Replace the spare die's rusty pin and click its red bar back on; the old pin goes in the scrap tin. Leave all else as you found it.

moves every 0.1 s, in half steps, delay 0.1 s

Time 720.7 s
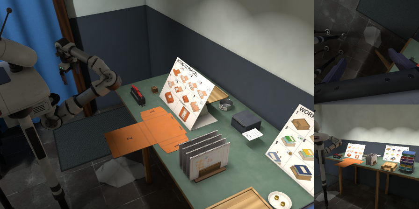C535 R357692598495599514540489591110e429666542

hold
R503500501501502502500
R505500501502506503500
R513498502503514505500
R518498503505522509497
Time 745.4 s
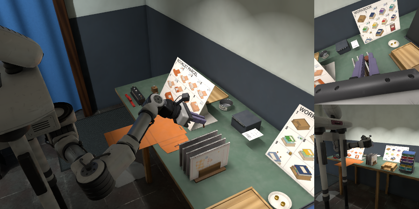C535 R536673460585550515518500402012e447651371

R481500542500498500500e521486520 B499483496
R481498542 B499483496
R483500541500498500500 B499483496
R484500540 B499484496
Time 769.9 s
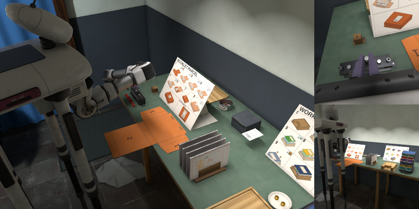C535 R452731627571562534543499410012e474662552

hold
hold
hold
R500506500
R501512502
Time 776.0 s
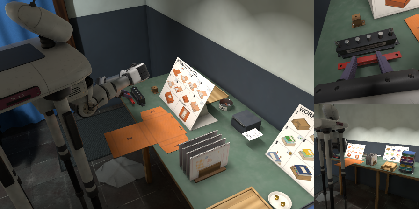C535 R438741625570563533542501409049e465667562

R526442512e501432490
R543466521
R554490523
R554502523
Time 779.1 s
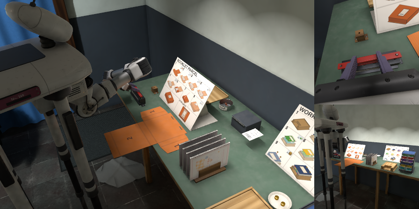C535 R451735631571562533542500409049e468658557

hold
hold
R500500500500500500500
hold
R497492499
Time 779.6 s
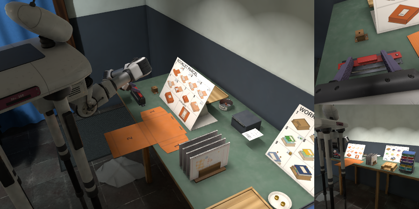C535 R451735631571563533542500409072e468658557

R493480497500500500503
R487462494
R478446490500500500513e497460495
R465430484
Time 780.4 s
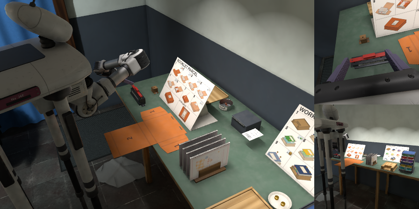C535 R439712625571562533542501409096e466645556

R484476493
R493488497
R497496499
hold
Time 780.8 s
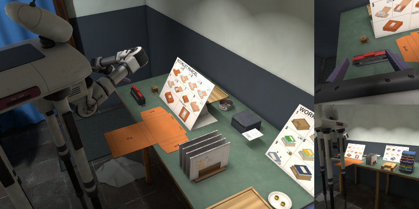C535 R437709624571562533542500409096e465644557

hold
hold
hold
hold
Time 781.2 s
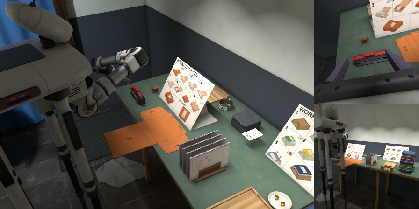C535 R437709625571562533542500409096e465644557

hold
hold
hold
hold
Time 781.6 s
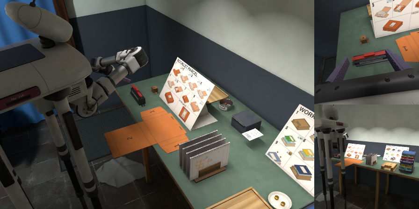C535 R437709625571562533542500409096e465644557

done
